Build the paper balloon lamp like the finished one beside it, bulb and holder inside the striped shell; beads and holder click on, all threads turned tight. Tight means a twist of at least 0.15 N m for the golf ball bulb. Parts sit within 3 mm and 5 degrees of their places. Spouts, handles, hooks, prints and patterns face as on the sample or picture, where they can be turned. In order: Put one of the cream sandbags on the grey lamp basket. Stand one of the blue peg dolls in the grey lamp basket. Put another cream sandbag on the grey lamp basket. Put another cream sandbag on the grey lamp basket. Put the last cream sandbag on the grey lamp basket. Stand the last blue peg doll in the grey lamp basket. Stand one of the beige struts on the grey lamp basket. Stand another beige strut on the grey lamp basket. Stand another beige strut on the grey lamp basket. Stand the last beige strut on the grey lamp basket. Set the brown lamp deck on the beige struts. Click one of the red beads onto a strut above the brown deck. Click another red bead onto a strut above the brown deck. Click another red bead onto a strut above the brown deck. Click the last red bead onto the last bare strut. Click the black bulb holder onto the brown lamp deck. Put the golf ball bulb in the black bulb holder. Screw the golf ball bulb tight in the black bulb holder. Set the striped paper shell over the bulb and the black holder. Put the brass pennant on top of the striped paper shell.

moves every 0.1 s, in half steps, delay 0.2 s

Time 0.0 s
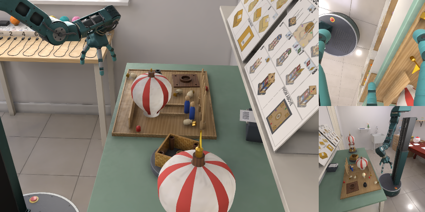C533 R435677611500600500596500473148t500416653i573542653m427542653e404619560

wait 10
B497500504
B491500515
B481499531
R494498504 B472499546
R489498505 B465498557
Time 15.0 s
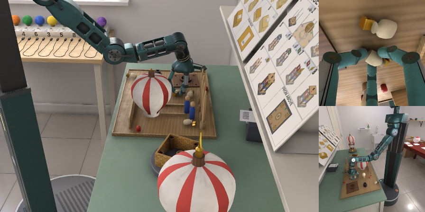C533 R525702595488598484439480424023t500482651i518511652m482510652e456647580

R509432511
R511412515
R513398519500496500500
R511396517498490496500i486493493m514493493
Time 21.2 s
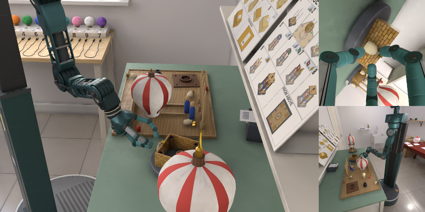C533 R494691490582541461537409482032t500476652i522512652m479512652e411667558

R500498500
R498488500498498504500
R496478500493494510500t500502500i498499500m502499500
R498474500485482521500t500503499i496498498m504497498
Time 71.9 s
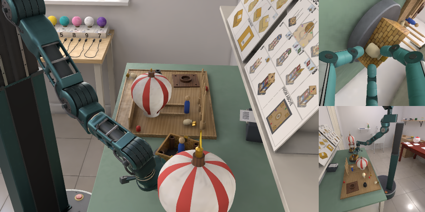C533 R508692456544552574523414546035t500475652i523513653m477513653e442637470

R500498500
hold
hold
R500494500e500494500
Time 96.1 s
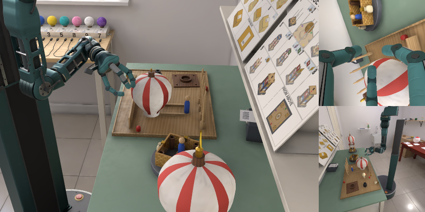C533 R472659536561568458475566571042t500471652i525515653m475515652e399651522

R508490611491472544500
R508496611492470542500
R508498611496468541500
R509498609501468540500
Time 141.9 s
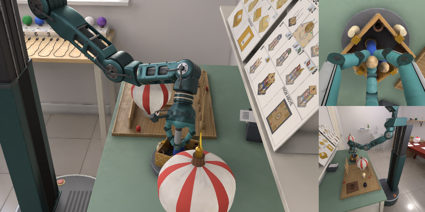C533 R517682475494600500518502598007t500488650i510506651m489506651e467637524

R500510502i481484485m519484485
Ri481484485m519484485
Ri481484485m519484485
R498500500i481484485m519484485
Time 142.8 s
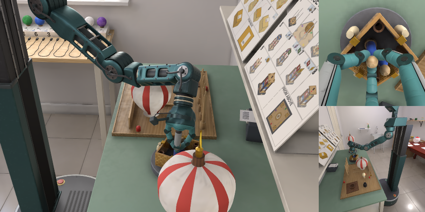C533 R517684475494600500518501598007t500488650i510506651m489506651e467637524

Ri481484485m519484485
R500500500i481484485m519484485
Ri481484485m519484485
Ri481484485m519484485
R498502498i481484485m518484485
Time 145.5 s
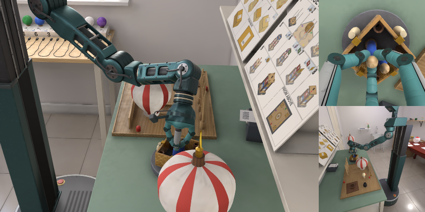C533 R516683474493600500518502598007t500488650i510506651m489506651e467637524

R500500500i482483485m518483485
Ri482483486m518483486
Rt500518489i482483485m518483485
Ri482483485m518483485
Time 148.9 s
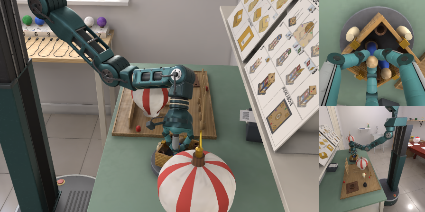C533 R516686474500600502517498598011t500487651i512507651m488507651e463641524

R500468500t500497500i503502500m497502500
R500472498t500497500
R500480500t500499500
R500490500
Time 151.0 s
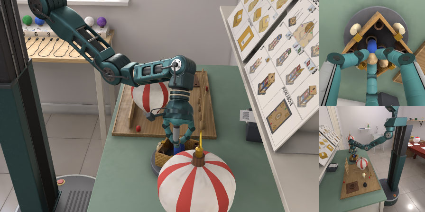C533 R516678474500600501517499598013t500486651i513508651m487508651e465639523

R502508502
R500510502
R500510500
R500510500
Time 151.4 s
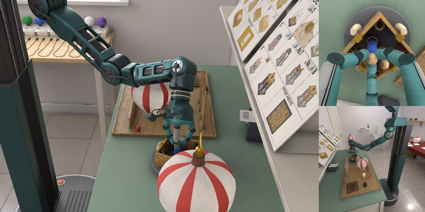C533 R517680474500600499517501599013t500486651i513508651m487508651e465640524

R500510500
R500510500
R500510500
R500510500
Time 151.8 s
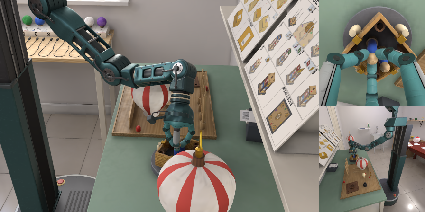C533 R516683474500600499517501598013t500486651i513508651m487508651e464641525

R500510500
R500508500
R500506500
R500500500
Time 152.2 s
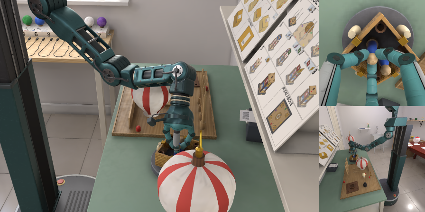C533 R516684474500600499517501598013t500486651i513508651m487508651e464641525

hold
hold
hold
hold
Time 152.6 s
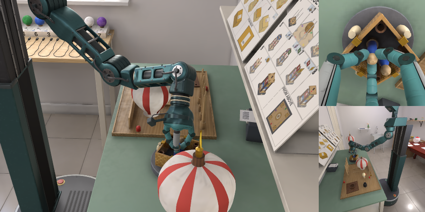C533 R516684474500600499517501598013t500486651i513508651m487508651e464641525

hold
Rt500510495i487493493m513493493
Rt500499500i499500500m501500500
Ri501500500m499500500
Rt500499500i501501500m499501500
Rt500499500i501501500m499501500
Rt500498500i502501500m498501500
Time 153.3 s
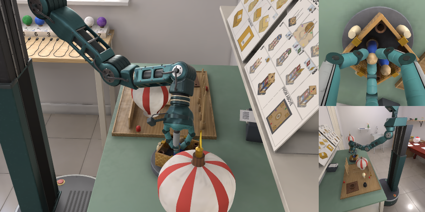C533 R516684474500600499517501598017t500484652i515508652m485509652e464641525

Rt500496499i503502499m497502499
Rt500497500i503502500m498501500
Rt500497500m498501500
Rt500498501i502501501m498501501
Rt500498501
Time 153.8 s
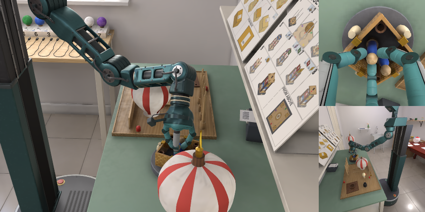C533 R516684474500600499517501598024t500480652i518510652m482510651e464641525

Rt500498501
Ri501501500
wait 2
R500482500
R502460502
R506438512
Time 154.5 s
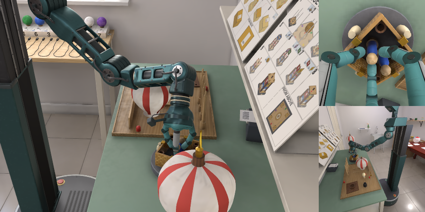C533 R516683474500600499517501598028t500477653i520511652m481511652e464641525

R514424528500498502500t500501500i499499500m501500500
R523422550500494502500t500505498i495497498m505497498
R533428568500492500500t500501500i499499500m501500500
R539438578500490500500t500505498i494497498m506497498
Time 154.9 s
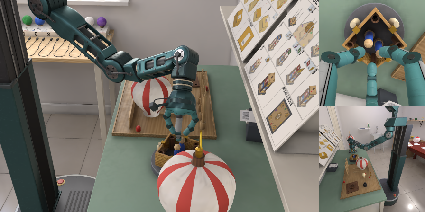C533 R519668480499600499515502599026t500479652i519511652m482510652e469636526

R543442582500490500500t500498501i501501501m498501501
R543450584502490500500
R543458586502488500500
R545472590502488500500
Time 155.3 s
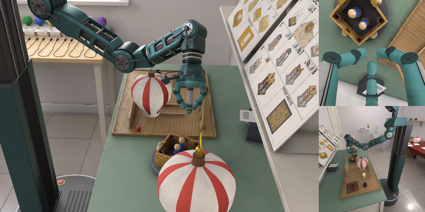C533 R528655498500600499508501600023t500480652i517510652m483510652e476630535

R547486594502490500500
R547494594502490500500
R545500590500492500500
R537516572500494500500
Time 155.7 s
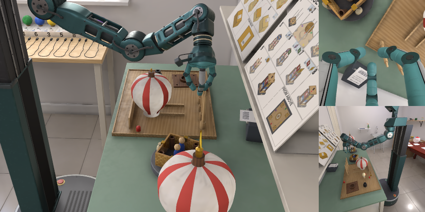C533 R538651518500600499500501600025t500478653i518510652m482510652e481625546

R527532550502494500500
R514536526
R504530508
R500518500500500498500
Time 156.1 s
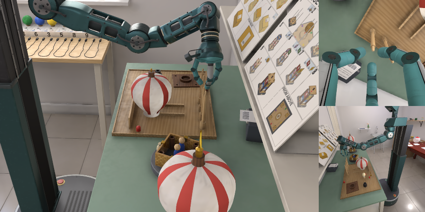C533 R545656530499600500495500600025t500478653i518510652m482510652e483623553

R500506500
R500500500
hold
R500502500t500501500
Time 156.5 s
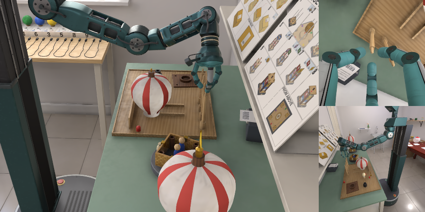C533 R545659530500600500495500600025t500478653i518510652m482510652e482624553

R500514500
R500530500
R500548500
R498564500
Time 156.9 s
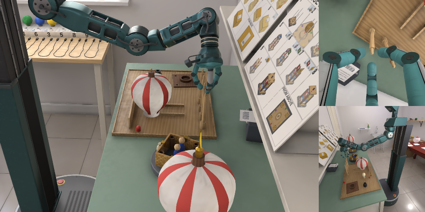C533 R545662530500600500496500600025t500479653i518510652m482510652e482626553

R500574500
R500576500
R500566500
R500554500
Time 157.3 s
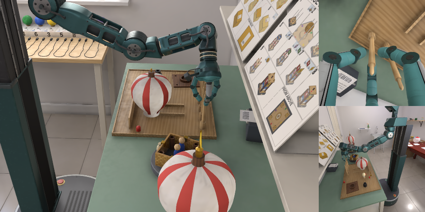C533 R545677530500600500496500600025t500479652i518510652m482510652e479631553

R500538500
R498526500
R498512500
R500504500
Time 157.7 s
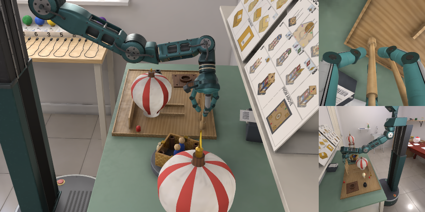C533 R544686530500600500495500600025t500479652i518510652m482510652e478633554

hold
Rt500503500i498499500m502499500
Rt500505500i496498500m503498500
Rt500505500
Rt500505500i496498500m504498500
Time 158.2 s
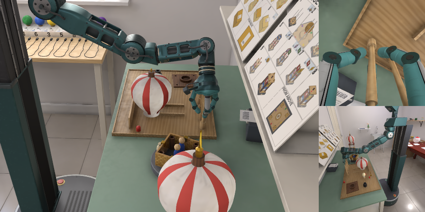C533 R544687530500600500496500600024t500480653i518510652m482510652e478633554

Rt500505500i496498500m504498500
Rt500505500i496498500
Rt500505500i496498500m504498500
Rt500505500i496498500m504498500
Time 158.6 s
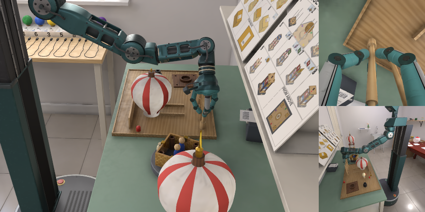C533 R545687530500600500496500600012t500487653i513507652m487508652e478633554

Rt500504498i496497498m504498498
Rt500511493i485492490m514492491
Rt500518488i477486482m523487483
Rt500520487i474485480m525486481
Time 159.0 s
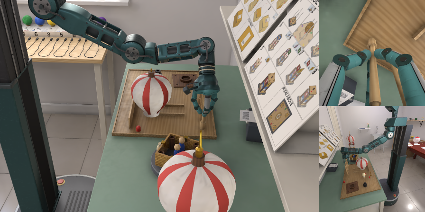C533 R544687530500600500496500600008t500490653i511507653m488507653e478633554

Ri475486481m524486482
hold
hold
R500480500t500518489
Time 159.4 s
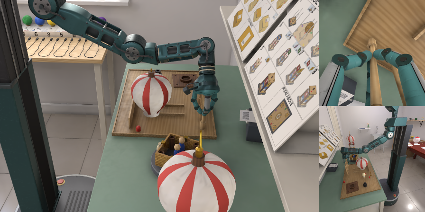C533 R545687530500600500496500600005t500492651i510506652m489506651e478633554

R500458498
R496436488
R490424470500498500500
R481434438500496500500
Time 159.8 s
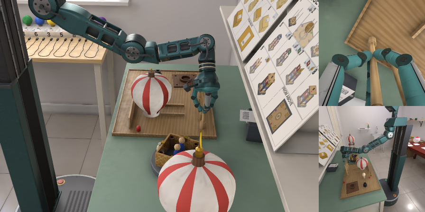C533 R545681530500600500495500600005t500492651i510506652m489506651e479632553

R473456412502494502500
R469474398502492502500
R469480394502490500500
R467482394502490500500
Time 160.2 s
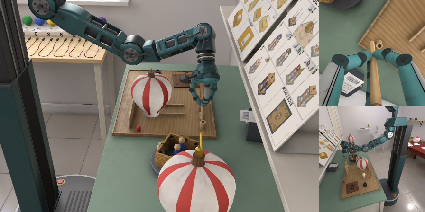C533 R540668515500600501492499600005t500491651i510506652m489506651e477632543

R467482396502488500500
R467482396500488500500
R467484396500490500500
R467486396502492500500
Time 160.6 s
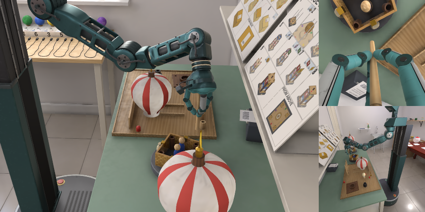C533 R533665492499600502484498599005t500491651i510506652m489506651e473631530

R469492400502492500500
R475508416500494500500
R481524436500496500500
R490530464
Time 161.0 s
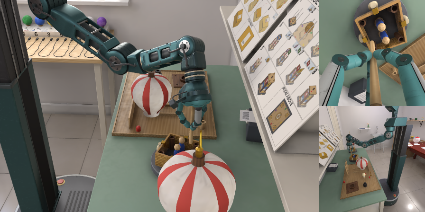C533 R527662472499600503478496597005t500491651i510506652m489506651e470627519

R496530488
R500520500
R500508502498500498500
hold
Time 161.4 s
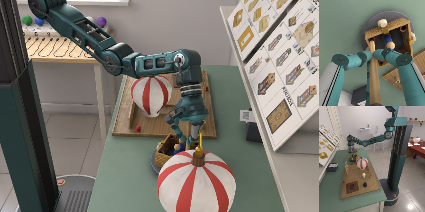C533 R524669463499600504476496597005t500491651i510506652m489506651e468626515

hold
hold
R500502500i475486481m525487482
R498506500i474486481m525487482
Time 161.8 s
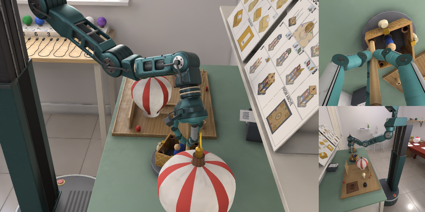C533 R524669463500600503476497597005t500491651i510506652m489506651e467627515

R498510500i474486481m525487482
R500510500i474486481m525487482
R500510500i474486481m525487482
R500510500i474486481m525487482
